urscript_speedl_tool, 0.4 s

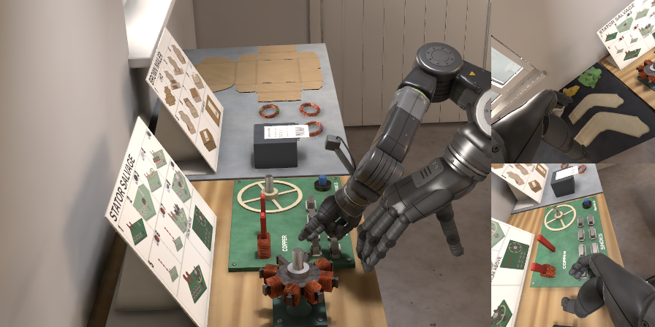R 77 853 1353, -74 65 -17, 21 47 86, 45, tips 15 17 124, 23 77 125, 6 77 125, -10 41 66, -22 39 59. L 184 578 865, 0 100 0, 100 0 1, 96, tips 15 12 123, 21 -106 124, 4 -106 125, -13 -107 122, -28 -104 102. Base. Camera 939, -2 45 89, 100 5 0

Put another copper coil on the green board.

speedl(in_tool([-0.117, -0.062, -0.062, 0.57, 0.58, 1.00]), a=5) # right
rq_move(135) # right
set_thumb([0.000, 0.000, 0.000]) # right
set_index([0.000, 0.000, 0.000]) # right
set_middle([0.000, 0.000, 0.000]) # right
set_ring([0.000, 0.000, 0.000]) # right
set_little([0.000, 0.000, 0.000]) # right
speedl(in_tool([0.000, 0.000, 0.000, 0.00, 0.00, 0.00]), a=5) # left
rq_move(0) # left
set_thumb([0.000, 0.000, 0.000]) # left
set_index([0.000, 0.000, 0.000]) # left
set_middle([0.000, 0.000, 0.000]) # left
set_ring([0.000, 0.000, 0.000]) # left
set_little([0.000, 0.000, 0.000]) # left
set_base([0.000, 0.000, 0.000])
